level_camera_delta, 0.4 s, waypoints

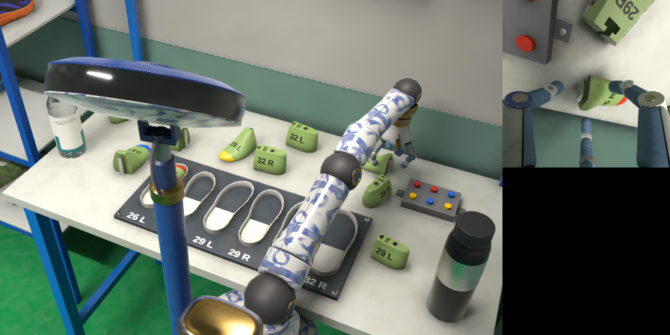R 413 1096 1326, 0 99 14, -81 -8 59, 77, tips 0 -46 147, 40 23 146, -40 23 146. Base. Camera 1156, 0 65 76, 100 -1 0

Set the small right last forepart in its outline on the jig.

R501531500497500502492t500503500i497499500m502499500 B500500500
